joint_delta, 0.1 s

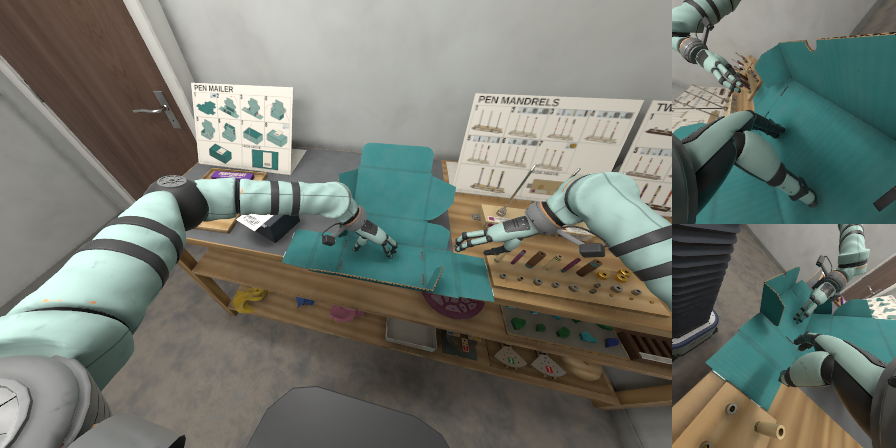R joints 53 54 -32 86 125 -102 -25, 517 -243 909, 0 -10 -100, 3 99 -10, 50, tips 8 47 98, 18 110 90, 3 110 91. L joints 80 44 -82 88 115 -45 -30, 510 24 852, 9 -3 -100, -1 100 -3, 81, tips 12 9 104, 18 -86 105, 3 -88 105. Torso joints 231. Base. Camera 145 19 1355, 65 19 -74, 24 -97 -3

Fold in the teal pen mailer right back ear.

R565459486371504466455499t500501500i500500500m500500500 L493494498490502498492500t501500500i500497499m500499500 B500500500
